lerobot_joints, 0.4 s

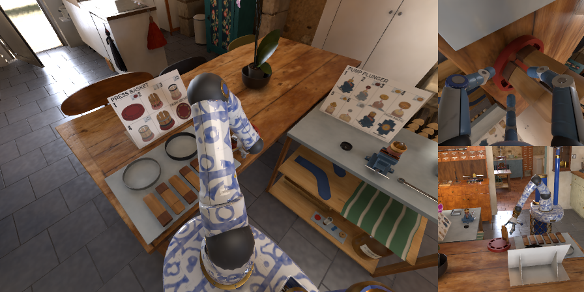R joints 29 47 -37 125 136 43 -131, 357 -432 874, 50 -45 -74, 48 -56 67, 64, tips 0 -39 147, 35 20 146, -34 20 147. Torso joints 564. Base. Camera -4 96 1585, 46 -46 -76, -70 -71 0
{"j1.pos": 29.3, "j2.pos": 46.9, "j3.pos": -37.1, "j4.pos": 125.4, "j5.pos": 135.6, "j6.pos": 43.2, "j7.pos": -130.6, "grip.pos": 45, "thumb_x.pos": 0.0, "thumb_y.pos": -39.5, "thumb_z.pos": 146.5, "index_x.pos": 34.8, "index_y.pos": 20.0, "index_z.pos": 146.3, "middle_x.pos": -34.4, "middle_y.pos": 20.0, "middle_z.pos": 146.5, "t1.pos": 564.5, "forward.pos": 0.0, "left.pos": 0.0, "turn_left.pos": 0.0}

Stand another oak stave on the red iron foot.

{"j1.pos": 33.4, "j2.pos": 36.0, "j3.pos": -26.9, "j4.pos": 128.9, "j5.pos": 106.4, "j6.pos": 32.2, "j7.pos": -97.0, "grip.pos": 45, "thumb_x.pos": 0.0, "thumb_y.pos": -39.7, "thumb_z.pos": 146.6, "index_x.pos": 35.2, "index_y.pos": 20.8, "index_z.pos": 146.1, "middle_x.pos": -34.7, "middle_y.pos": 20.7, "middle_z.pos": 146.1, "t1.pos": 564.4, "forward.pos": 0.0, "left.pos": 0.0, "turn_left.pos": 0.0}
